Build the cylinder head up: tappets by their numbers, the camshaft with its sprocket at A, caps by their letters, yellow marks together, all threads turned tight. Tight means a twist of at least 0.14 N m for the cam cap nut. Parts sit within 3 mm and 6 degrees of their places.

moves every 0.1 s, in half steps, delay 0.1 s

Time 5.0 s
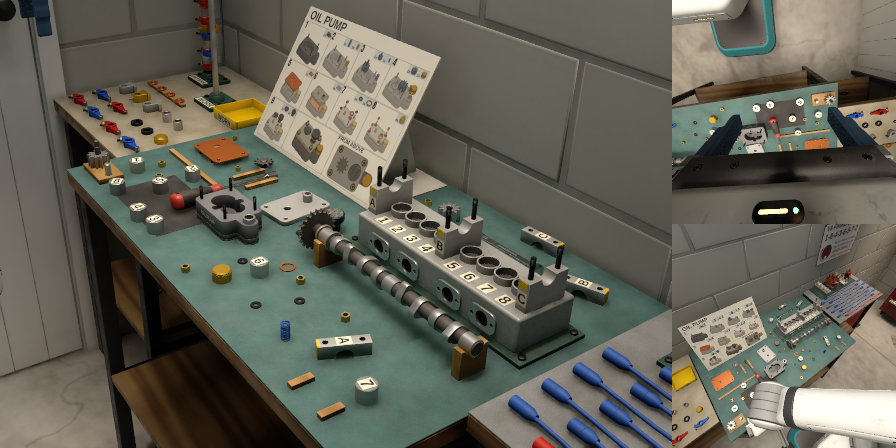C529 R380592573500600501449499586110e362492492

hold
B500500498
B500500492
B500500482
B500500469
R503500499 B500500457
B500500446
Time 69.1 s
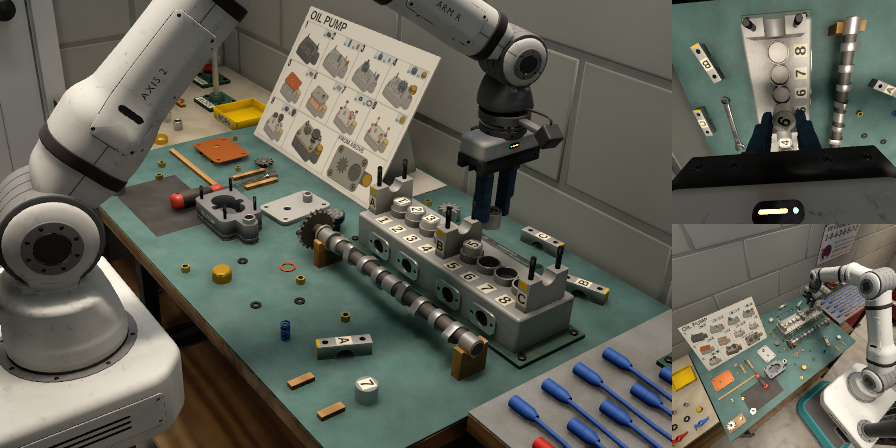C529 R556642509499600500418500442029e480540478

R497526501
hold
hold
R500498500
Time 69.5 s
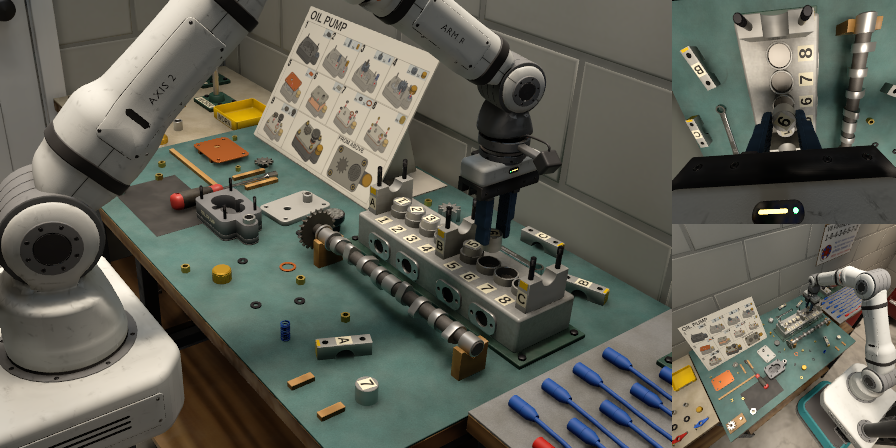C529 R557649509500600500418500443029e483543479

R500502500
R500510500
R500520500
R501526498
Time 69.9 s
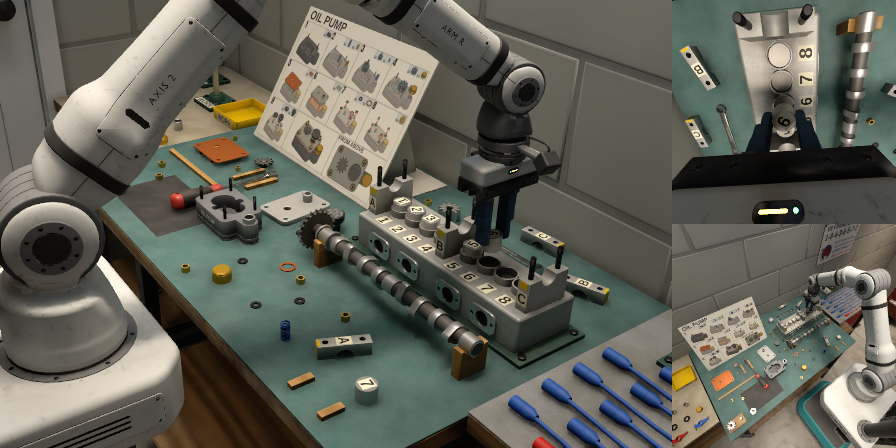C529 R557650509500600500418500443029e483543479

R501528498499500502500
R500524500
R500520500
R500516500
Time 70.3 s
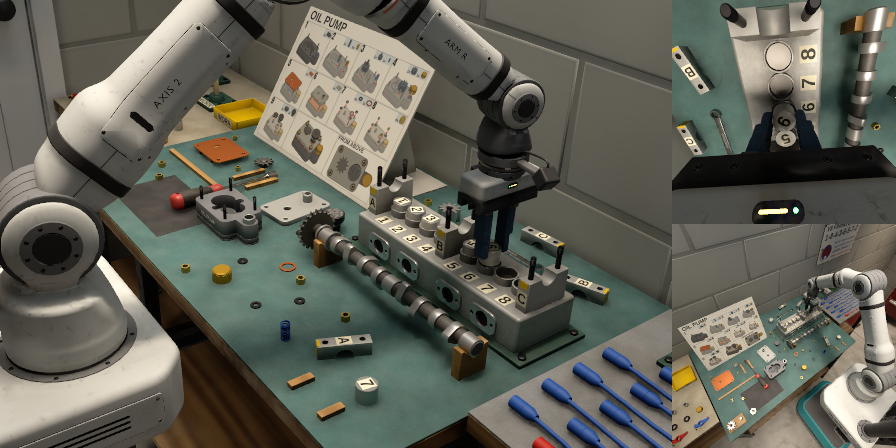C529 R557656509499600500418499443029e485545480

R500516500
hold
hold
R500500500
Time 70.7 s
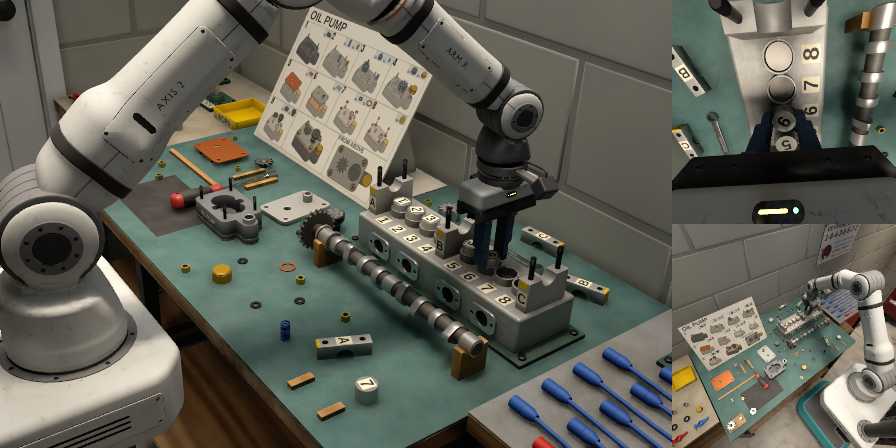C529 R557659509499600500418499443029e487547481

hold
R500500500500500500512
hold
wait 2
R498498499
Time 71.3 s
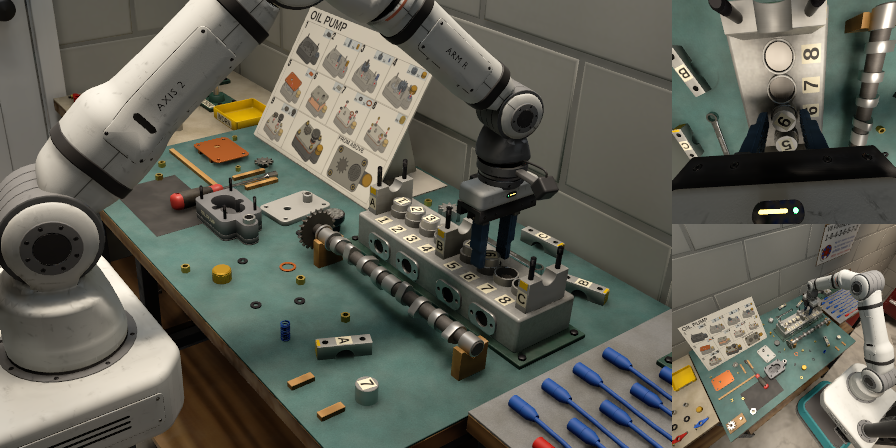C529 R557659509499600500418499443041e487547481

R498484499
R495468493
R476456472500498500500
R455454448502496501503
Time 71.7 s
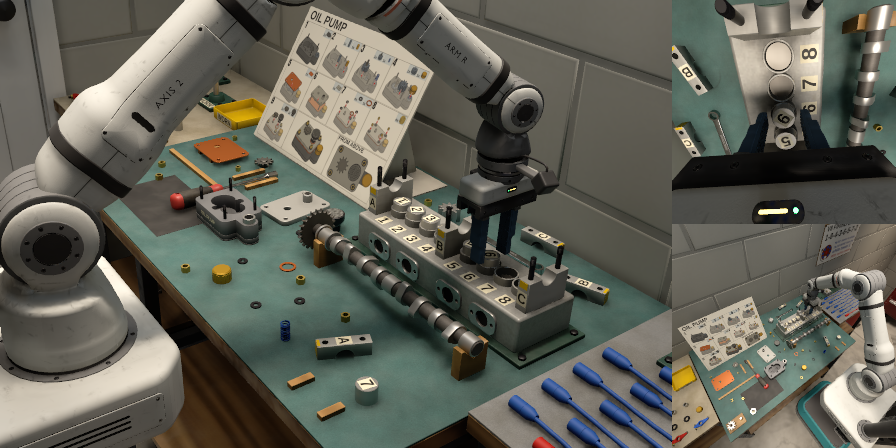C529 R557656509499600500418499443041e485545480

R433472425
R420494410500496500500
R416510405500494500500
R416510405500494500500
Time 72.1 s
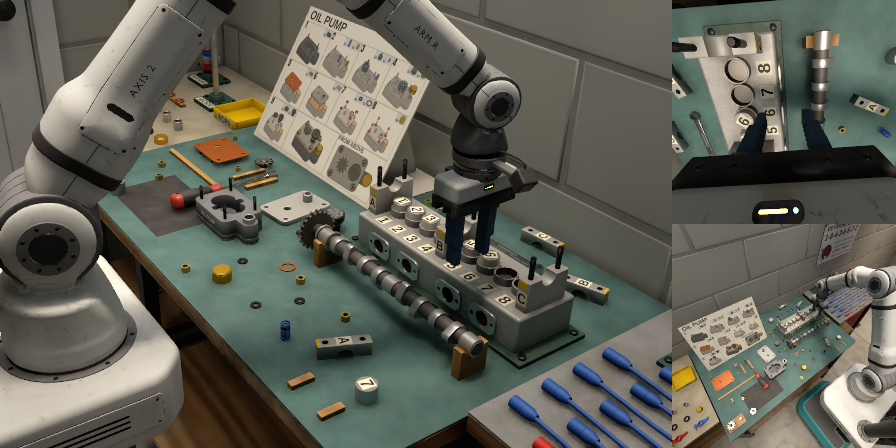C529 R546650497499600500419500441044e475534472

R414508404500496500500
R414508404498496499500
R414510404499496502500
R419514409499494502500
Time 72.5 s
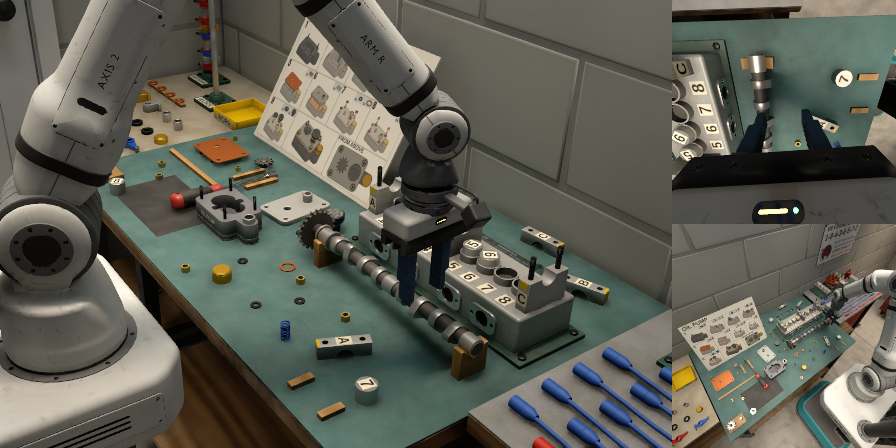C529 R529652477500600501421501438044e463526462

R432530422
R447548441
R470552467500498500500
R489542486
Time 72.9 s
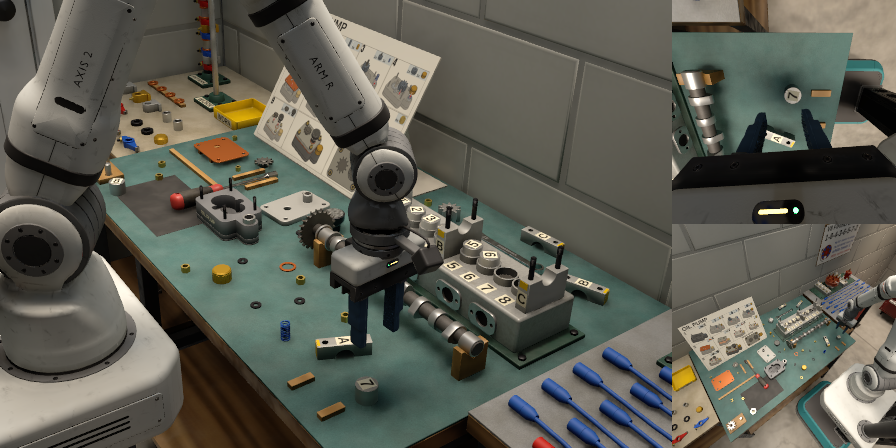C529 R513658458500600501423500436044e459524455

R497524496
hold
hold
hold
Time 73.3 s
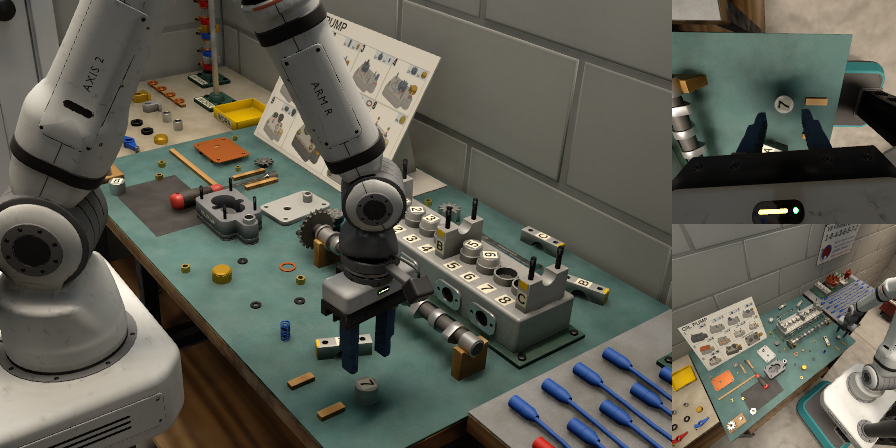C529 R511664456500600501424501435044e463526455

R503512499
R504526497
R502540496
R502544496
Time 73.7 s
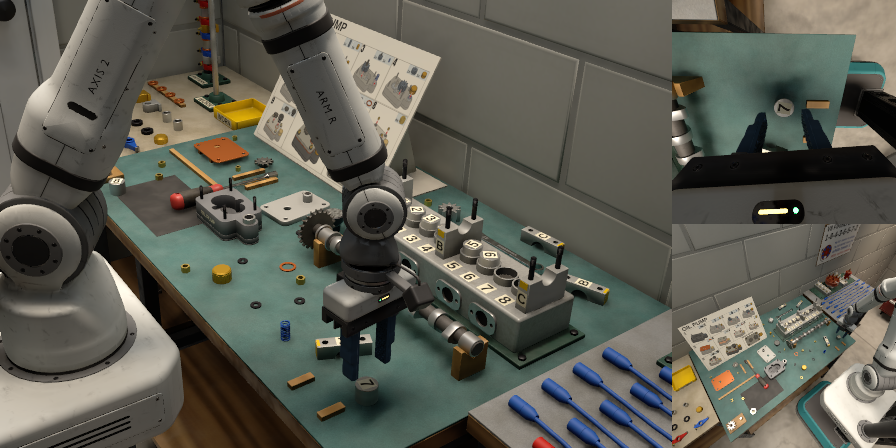C529 R512668456500600501424501435044e466527455

R501540498
R503528499500500500476
R500514500
hold
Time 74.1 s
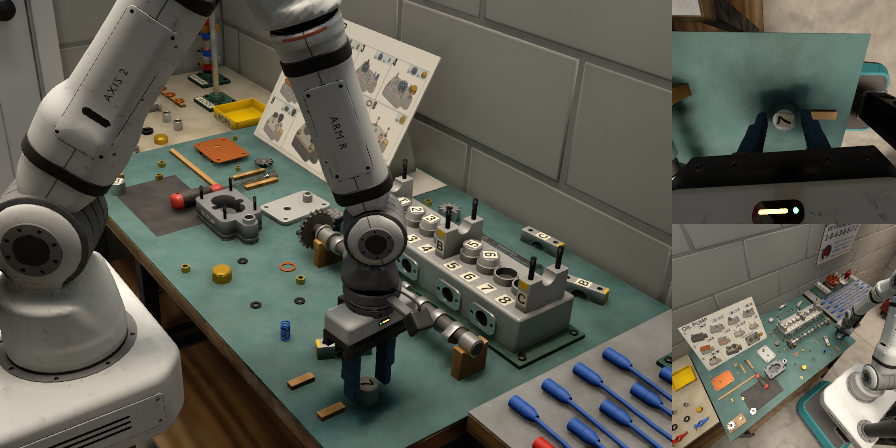C529 R512675456500600501424500435038e473531454

hold
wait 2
R500496500
R500484500
R500466500
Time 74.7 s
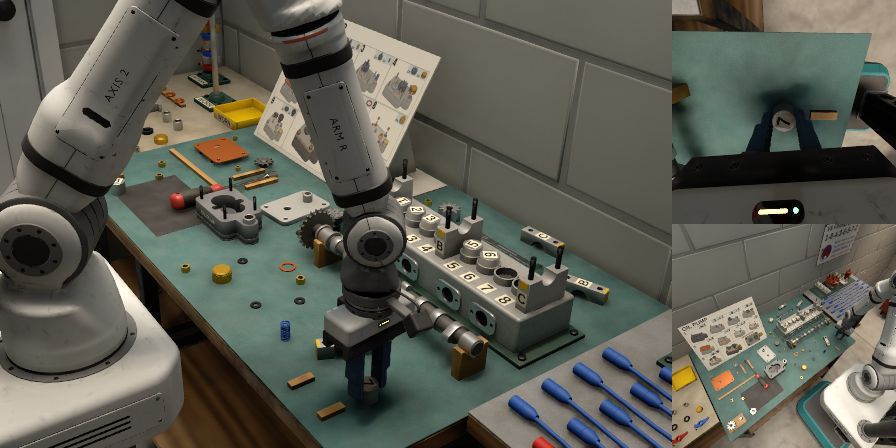C529 R512675456500600501424500435029e473532454

R503438504
R510418507
R520408517499502502500
R533412528
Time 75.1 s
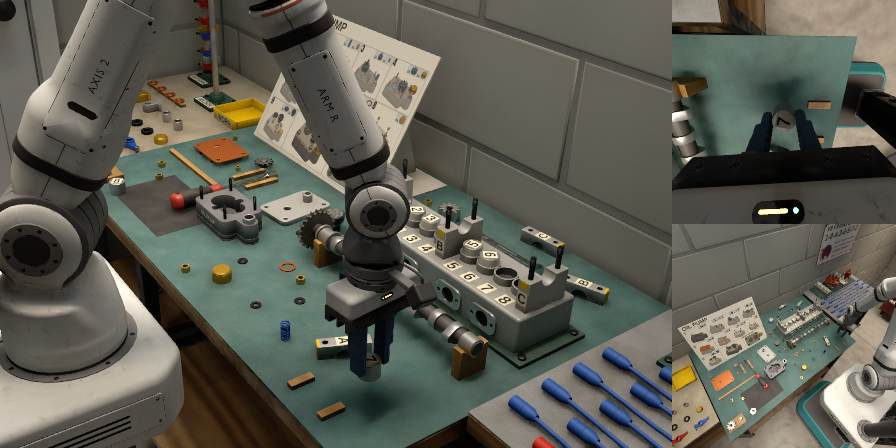C529 R512666456500600501424501435029e463526455

R552424547500502500500
R567440562500504500500
R580460572500504500500
R588478579500504500500
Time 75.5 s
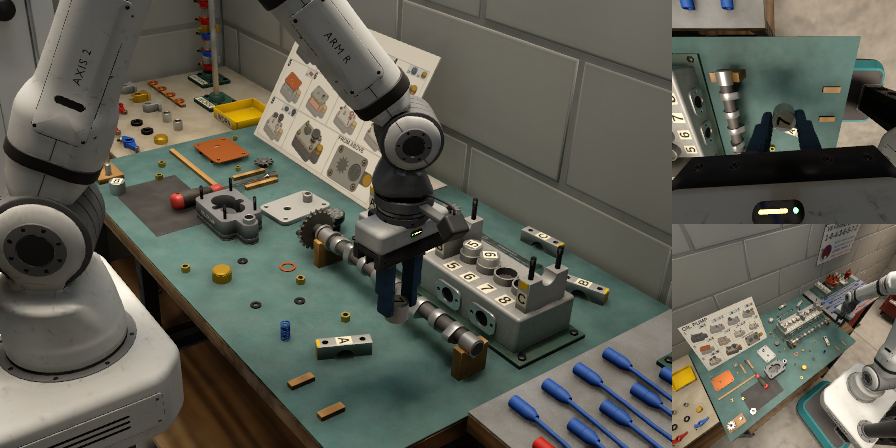C529 R522647465500600500422500437029e457523458

R592490583501506498500
R596496585501506498500
R596498585501504498500
R594500584501504498500
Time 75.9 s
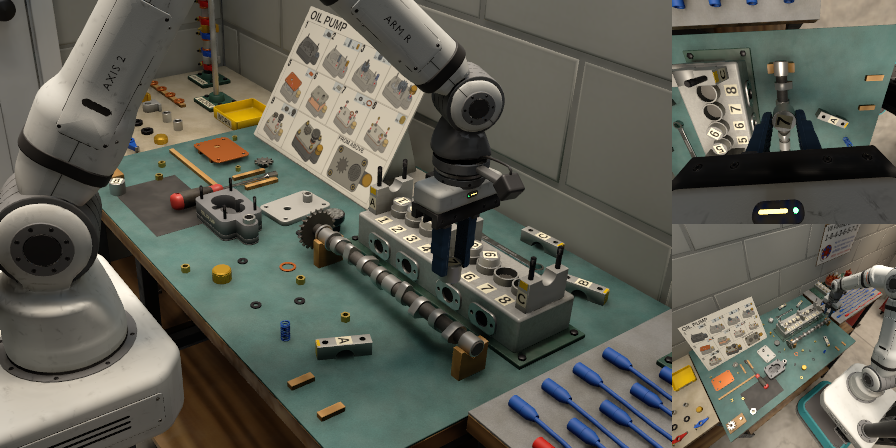C529 R541644483500600500420500440029e469530465

R589504580501506498500
R580510572
R552520547
R523528521501502498500
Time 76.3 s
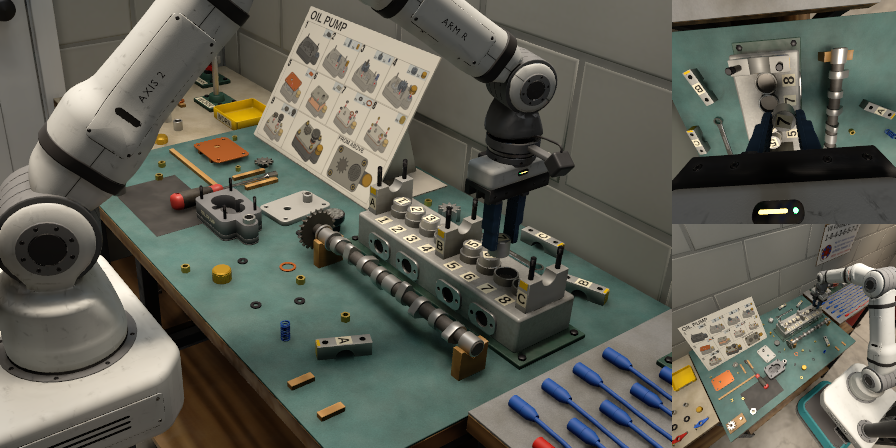C529 R559645499500600500418500442029e482541474

R505520503
hold
hold
hold
